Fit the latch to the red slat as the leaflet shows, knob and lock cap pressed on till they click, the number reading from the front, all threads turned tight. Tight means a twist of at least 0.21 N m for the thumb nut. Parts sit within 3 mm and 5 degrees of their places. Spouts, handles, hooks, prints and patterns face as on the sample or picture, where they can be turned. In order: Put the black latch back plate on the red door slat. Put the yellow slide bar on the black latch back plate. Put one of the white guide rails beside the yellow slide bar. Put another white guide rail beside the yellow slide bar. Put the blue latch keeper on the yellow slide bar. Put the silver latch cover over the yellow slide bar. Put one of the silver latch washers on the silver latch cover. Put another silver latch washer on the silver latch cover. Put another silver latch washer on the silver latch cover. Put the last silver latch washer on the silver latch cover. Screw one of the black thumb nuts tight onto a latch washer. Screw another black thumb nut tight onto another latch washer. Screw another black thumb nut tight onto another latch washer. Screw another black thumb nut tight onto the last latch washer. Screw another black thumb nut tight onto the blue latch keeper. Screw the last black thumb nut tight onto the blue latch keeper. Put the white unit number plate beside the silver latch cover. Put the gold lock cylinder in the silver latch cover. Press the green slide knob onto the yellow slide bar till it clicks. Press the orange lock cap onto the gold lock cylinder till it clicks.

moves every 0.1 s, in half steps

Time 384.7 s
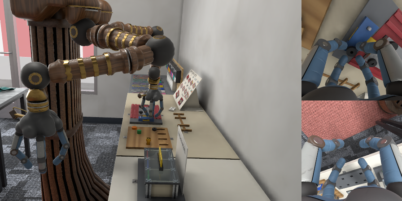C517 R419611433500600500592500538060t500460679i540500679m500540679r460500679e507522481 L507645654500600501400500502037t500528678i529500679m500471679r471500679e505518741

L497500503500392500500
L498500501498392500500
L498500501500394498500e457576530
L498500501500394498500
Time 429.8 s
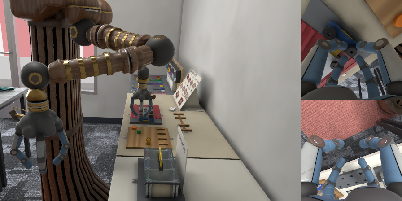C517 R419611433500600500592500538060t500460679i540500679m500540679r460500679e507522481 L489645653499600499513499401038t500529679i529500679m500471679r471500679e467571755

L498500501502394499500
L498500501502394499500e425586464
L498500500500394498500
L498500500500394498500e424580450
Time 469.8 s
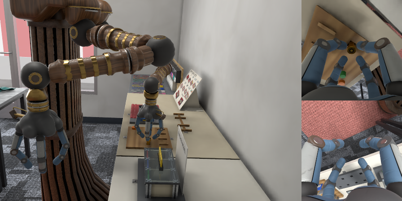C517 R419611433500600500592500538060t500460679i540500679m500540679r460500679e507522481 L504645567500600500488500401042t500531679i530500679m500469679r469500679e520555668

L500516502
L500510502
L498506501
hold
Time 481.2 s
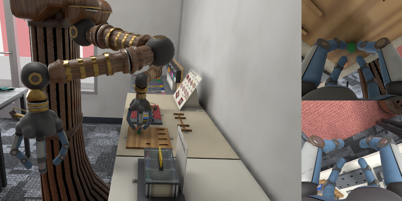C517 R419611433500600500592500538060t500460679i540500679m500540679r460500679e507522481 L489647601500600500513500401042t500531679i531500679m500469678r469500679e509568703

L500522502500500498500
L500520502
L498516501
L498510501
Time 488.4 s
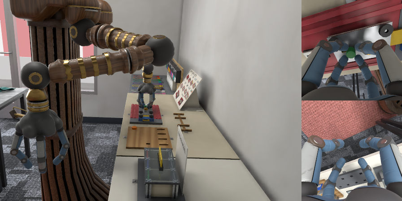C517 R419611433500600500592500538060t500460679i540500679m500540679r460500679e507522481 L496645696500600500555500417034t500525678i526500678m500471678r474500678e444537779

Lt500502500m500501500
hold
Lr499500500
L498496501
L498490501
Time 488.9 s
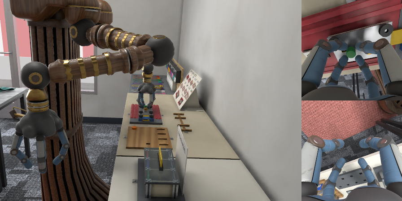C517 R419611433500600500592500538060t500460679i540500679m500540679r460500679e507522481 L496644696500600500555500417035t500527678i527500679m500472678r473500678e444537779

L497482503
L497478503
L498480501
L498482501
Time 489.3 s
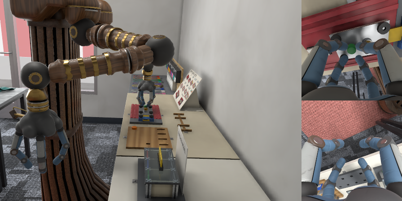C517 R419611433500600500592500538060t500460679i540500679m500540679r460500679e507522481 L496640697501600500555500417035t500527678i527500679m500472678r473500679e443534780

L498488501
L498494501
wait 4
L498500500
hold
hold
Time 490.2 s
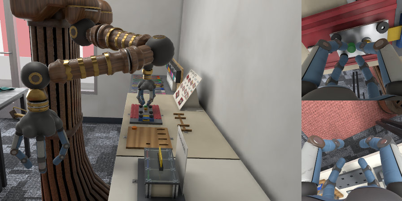C517 R419611433500600500592500538060t500460679i540500679m500540679r460500679e507522481 L496639697500600500555500417035t500527678i527500679m500472678r473500679e443533780

hold
Lt500496500i496500500m500503500r504500500
hold
Li496500500m500504500r504500500
Lt500496500i495500500m500504500r505500500
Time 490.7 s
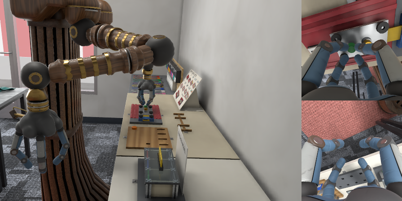C517 R419611433500600500592500538060t500460679i540500679m500540679r460500679e507522481 L496639697500600500555500417028t500523678i523500679m500476678r476500679e443533780

Li495500500
Lt500496500i495500500m500504500r505500500
Lt500496501i495500500m500504501r505500500
Lt500496501i495500500m500504501r505500500
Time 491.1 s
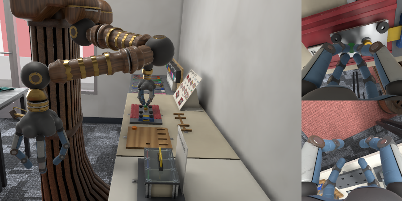C517 R419611433500600500592500538060t500460679i540500679m500540679r460500679e507522481 L496639697500600500555500417019t500518679i518500679m500480679r482500679e443533780

L498504501t500496500i495500500m500505500r505500500
L498508501t500494500i494500500m500506500r505500500
L498510500t500494500i494500500m500506500r506500500
L498510500t500495500i494500500m500506500r506500500
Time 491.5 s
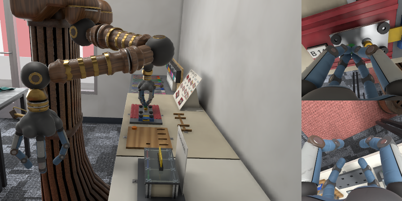C517 R419611433500600500592500538060t500460679i540500679m500540679r460500679e507522481 L496640697501600500555500417007t500512680i512499680m500486680r486499680e444534780

L498514500t500494499i494501499m500507499r501500499
L496520501t500497499i496501498m500504498r505501498
L496526501t500496497i494501496m500507495r508501495
L496528499
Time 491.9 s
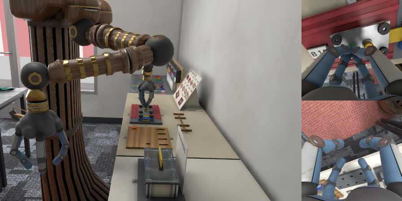C517 R418611433500600500592500538060t500460679i540500679m500540679r460500679e508522481 L496640697501600501555500417005t500510679i511499679m499486680r485499680e444534780

L496530499m501507496
L496534499r509501496
Lt500491495i484501492m501516491r518501491
Lt500477484i464501475m501537473r538501473
Lt500465471i450501453m501552452r553501451
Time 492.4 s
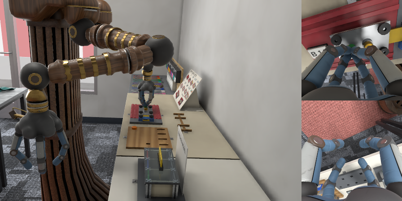C517 R418611433500600500592500538060t500460679i540500679m500540679r460500679e508522482 L496641697501600501555500417002t500507677i512499679m499486680r486499680e444534780

Lt500466470i447501449m501554447r555501446
L500530500t500468472i451502452m499551449r552499449
L500518500t500481483i464503469m499539466r539499466
L500506500t500505497i494503492m499509489r509499489
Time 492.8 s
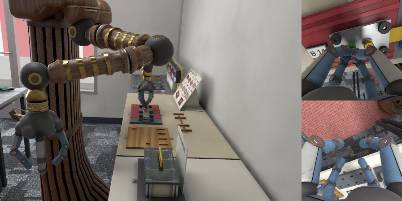C517 R418611433500600500592500538060t500460679i540500679m500540679r460500679e508522482 L495641697500600501555500417000t500505675i509497677m500487679r488500679e444535780

L500498500t500522503i519503501m500485499r484500499
L500490498t500524505i521502503m500482501r481500501
L499484498m501481503
L496488501m500490502
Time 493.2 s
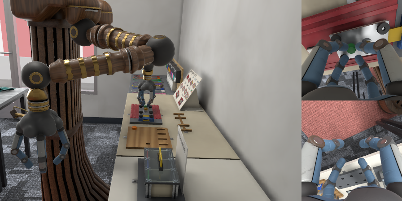C517 R419611433500600500592500538060t500460679i540500679m500540679r460500679e507522481 L496639696500600500555500417037t500529679i527500678m500472678r472500678e444534780

L498492501m500497501
L498494501
L500496502
L500496502
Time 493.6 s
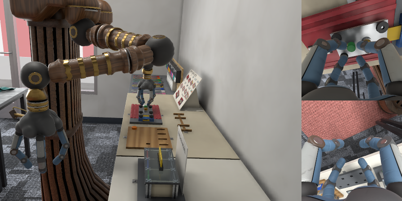C517 R419611433500600500592500538060t500460679i540500679m500540679r460500679e507522481 L496638697500600500555500417042t500531679i530500679m500469679r469500679e444532780

hold
L496498499
L496498499
hold
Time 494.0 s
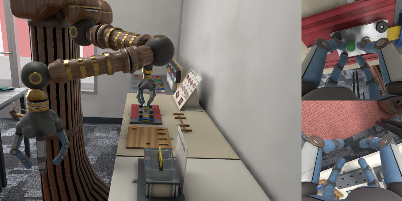C517 R419611433500600500592500538060t500460679i540500679m500540679r460500679e507522481 L496637696500600500555500417042t500531679i530500679m500469679r469500679e444532780

hold
L498486493t500502500i503500500m500498500r498500500
L496474483t500503500m500497500r497500500e514500495
L491476461i503500500e527512490
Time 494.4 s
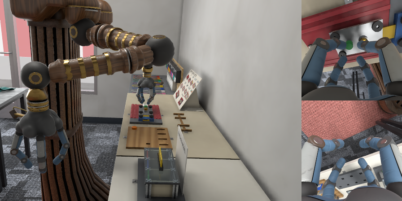C517 R419611433500600500592500538060t500460679i540500679m500540679r460500679e507522481 L495634694501600500556500417046t500533679i533500679m500467679r467500679e445532780

L485484438500498500500e546528481
L481492413e572544467
L479502396500498500500e589562450
L478506383500498500500e599574435
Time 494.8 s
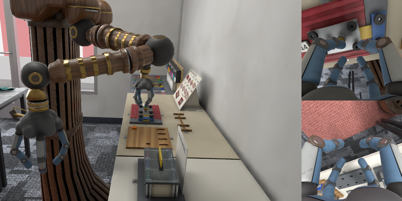C517 R419611433500600500592500538060t500460679i540500679m500540679r460500679e507522481 L491633673500600500557500418048t500534679i534500679m500466679r466500679e459541773

L475508378500496502500e601580419
L473508378e596582407
L473510380500498500500e590580397
L475510380e583576387
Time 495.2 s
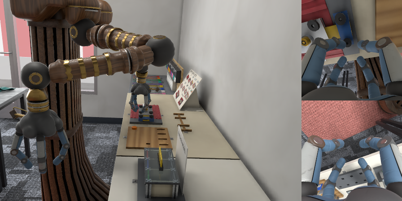C517 R419611433500600500592500538060t500460679i540500679m500540679r460500679e507522481 L486635646500600500559500419048t500534679i534500679m500466679r466500679e480559753

L475510380500498500500e572572380
L477512389e558562385
L480516402498498500500e543552397
L482524425e524542422
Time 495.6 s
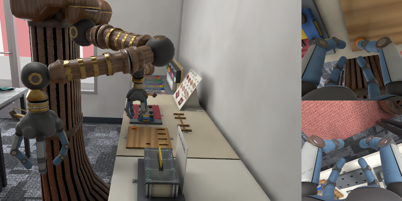C517 R419611432500600500592500538060t500460679i540500679m500540679r460500679e507522481 L482638622499600501560501420048t500534679i534500679m500466679r466500679e494573727

L486532451e509532447
L494536476
L496532493498498500500
L498518501
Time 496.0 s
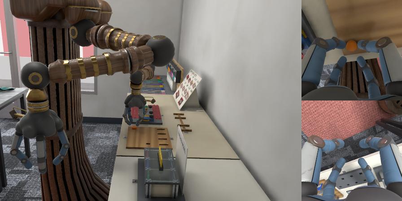C517 R419611433500600500592500538060t500460679i540500679m500540679r460500679e508522481 L481646617499600500561501420048t500534679i534500679m500466679r466500679e495578720

L500506502
hold
hold
L498504501500500498500
L498510501499498498500
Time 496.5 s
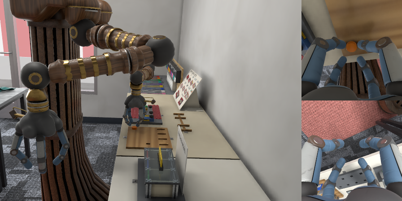C517 R419611433500600500592500538060t500460679i540500679m500540679r460500679e507522481 L481646617500600500561500420048t500534679i534500679m500466679r466500679e494578720

L498518501
L499522504
L498520501
L498516501
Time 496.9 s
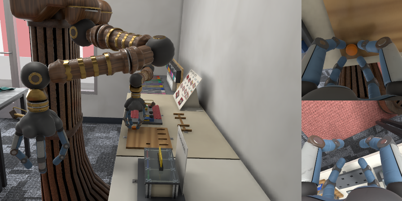C517 R419611433500600500592500538060t500460679i540500679m500540679r460500679e507522481 L481651617500600500561500421048t500534679i534500679m500466679r466500679e493579720

L498512501
L500506502
L498502501
L498500501
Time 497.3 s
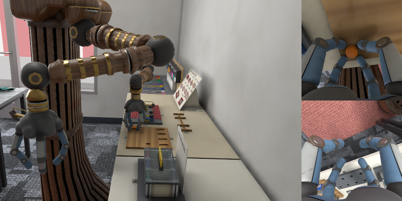C517 R419611433500600500592500538060t500460679i540500679m500540679r460500679e507522481 L481653617500600500561500421048t500534679i534500679m500466679r466500679e493580720

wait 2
Lt500494500i495500500m500505500r505500500
hold
Lt500494500i495500500m500505500r505500500
Lt500494500i495500500m500505500r506500500
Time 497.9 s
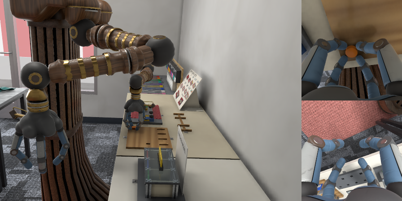C517 R419611433500600500592500538060t500460679i540500679m500540679r460500679e507522481 L481653617500600500561500421038t500528679i529500679m500470679r471500679e493580720

Lt500494500i495500500m500505500r506500500
Lt500494500i495500500m500506500r506500500
Li494500500m500503500r506500500
Lt500498499i498500499m500503499r502500499
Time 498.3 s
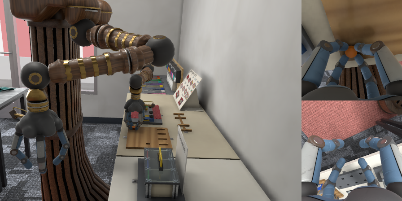C517 R419611433500600500592500538060t500460679i540500679m500540679r460500679e507522481 L481652617500600500561500421029t500523680i525500680m500474680r476500680e493580720

Lt500495497i494500496m500508496r507500496
Lt500492495i489500494m500512494r511500494
Lt500490495i487500493m500514493r513500493
Li488500494r512500494
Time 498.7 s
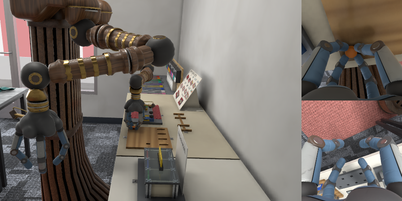C517 R419611433500600500592500538060t500460679i540500679m500540679r460500679e507522481 L481653617500600500561500421027t500522679i524500679m500475679r477500679e493580720

L498492501t500492496
L498478501m500513494
L500466508e503492503
L501460519e501486513
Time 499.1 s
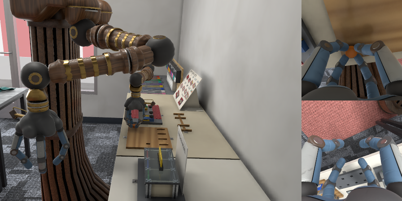C517 R419611433500600500592500538060t500460679i540500679m500540679r460500679e507522481 L481648617500600499561499421027t500522679i524500678m500475679r477500679e493579721

L505458536e498476532
L512462559e490466555
L515470578e479456575
L519474594e465448588
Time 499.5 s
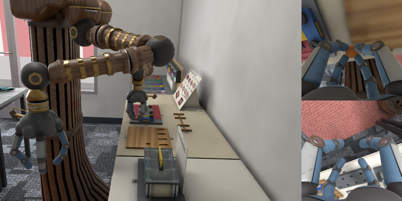C517 R419611433500600500592500538060t500460679i540500679m500540679r460500679e507522481 L484640629501600499561499421027t500522679i524500678m500475679r477500679e491571733

L520478598e457442594
L520480600e450440590
L520480600502500500500e445438587
L520478600e440434582
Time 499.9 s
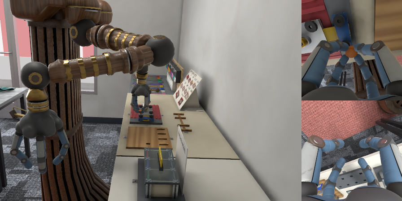C517 R419611433500600500592500538060t500460679i540500679m500540679r460500679e507522481 L488636651500600499561499421027t500522679i524500678m500475679r477500679e479558754

L522478601e433432576
L522480601e428434570
L519484596e431438559
L517490587e436446548
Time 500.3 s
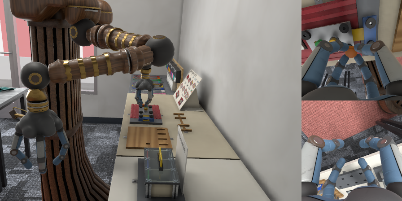C517 R419611433500600500592500538060t500460679i540500679m500540679r460500679e507522481 L493632672500600500561500421027t500522679i524500678m500475679r477500679e463544770

L515500572e446462534
L511512552e462482519
L506522533502500500500
L502528515
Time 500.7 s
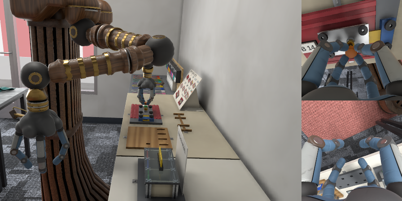C517 R419611433500600500592500538060t500460679i540500679m500540679r460500679e507522481 L496634684500600500561500421027t500522679i524500678m500475679r477500679e454538776

L499524504500500500500
L498510501
hold
hold
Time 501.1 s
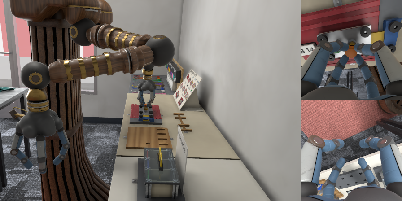C517 R419611433500600500592500538060t500460679i540500679m500540679r460500679e507522481 L496637685500600500561500421027t500522679i524500678m500475679r477500679e453540776

hold
L499504498500498500500i489499495m500514493
L499510496500496500500
L499516498
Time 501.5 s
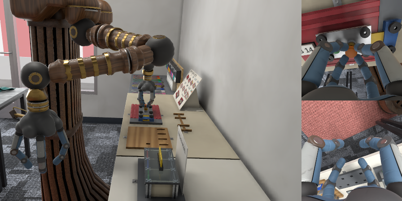C517 R419611433500600500592500538060t500460679i540500679m500540679r460500679e507522481 L496638684500600500562500422027t500522679i524500679m500475679r477500679e453541775

L498518501
L498516501
L498510501
L498506501
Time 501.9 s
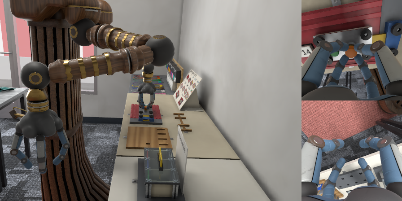C517 R419611433500600500592500538060t500460679i540500679m500540679r460500679e507522481 L496641684500600500563500422027t500522679i524500679m500475679r477500679e453543775

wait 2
Lt500494497i492499496m500510495r509500496
Lt500498499i497500499m500504499r503500499
Lt500501500i501500500m500499500r499500500
Lt500501500i501500500m500499500r499500500
Lt500502500i502500500m500498500r498500500
Lt500502500i502500500m500498500r498500500
Lt500506500i505500500m500495500r495500500
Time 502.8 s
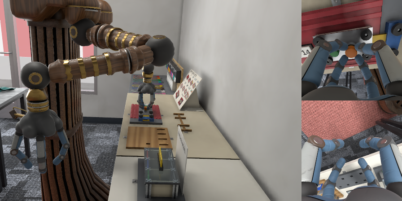C517 R419611433500600500592500538060t500460679i540500679m500540679r460500679e507522481 L496642684500600500563500422033t500525679i527500679m500472680r474500679e453543775

Li504500500m500497500
Li502500500m500499500
Lr499500500
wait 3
L498494501
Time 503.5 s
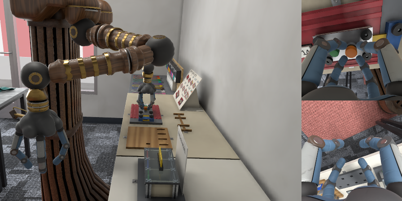C517 R419611433500600500592500538060t500460679i540500679m500540679r460500679e507522481 L496642684500600500563500422040t500530679i530500679m500470679r470500679e453543775

L498488501
L498484501
L497484503
L499484504
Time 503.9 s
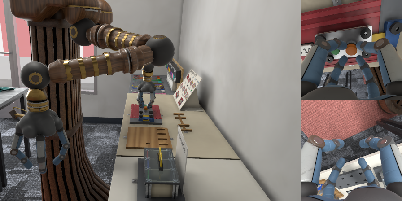C517 R419611433500600500592500538060t500460679i540500679m500540679r460500679e507522481 L496639684500600500563500422040t500530679i530500679m500470679r470500679e453541775

L500488502
L498494501
hold
hold
L498498501t500496500i497500500m500504500r504500500
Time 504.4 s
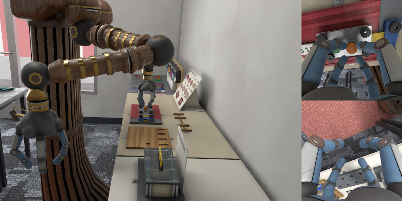C517 R419611433500600500592500538060t500460679i540500679m500540679r460500679e507522481 L496637685500600500563500422040t500530679i530500679m500470679r470500679e453540775

Lt500494500i495500500m500506500r506500500
Lt500494500i495500500m500506500
Lt500494500i495500500m500507500r506500500
Lt500494500i495500500m500507500r506500500
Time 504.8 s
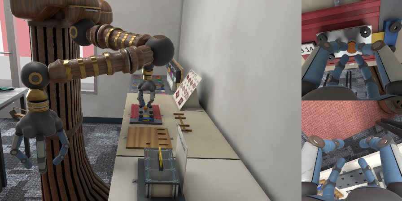C517 R419611433500600500592500538060t500460679i540500679m500540679r460500679e507522481 L496637685500600500563500422027t500523679i525500679m500476680r476500679e453540775

Lt500494500i495500500m500507499r506500500
Lt500494499i494500500m500507499r507500499
Lt500494499i494500499m500507499r507500499
L498504501t500494500i494500500m500506500r506500500
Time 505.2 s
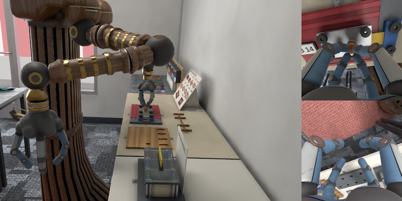C517 R419611433500600500592500538060t500460679i540500679m500540679r460500679e507522481 L496637685500600500563500422011t500515679i519500679m500485679r484500679e453540775

L498508501t500495500i494500500m500506500r505500500
L498510500t500495500i495500500m500506500r506500500
L498510500t500494499i494500499m500506499r507500499
L498514501i493500499m500505499r507500499
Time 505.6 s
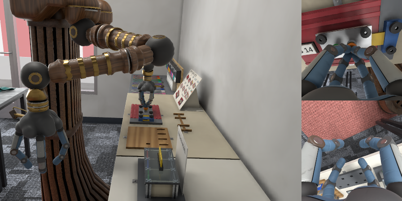C517 R419611433500600500592500538060t500460679i540500679m500540679r460500679e507522481 L496638684500600500563500422002t500511680i514500680m501489680r488500680e453541775

L500520502t500495499i493500499
L500526502t500497498m499504498r504500498
L499532504t500493496i492501495m499509495r510500495
L497536503i492501495r509500495
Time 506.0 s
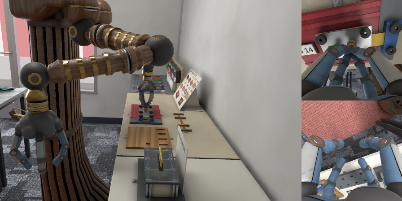C517 R418611432500600500592499538060t500460679i540500679m500540679r460500679e508522481 L496638684500600500562500422001t500510680i513499681m500489681r488500681e454541775

L497538503t500494497
Lt500487493i483500490m499518490r518500490
Lt500472482i463500473m499538472r539500472
Lt500461468i448500451m499553449r554500449
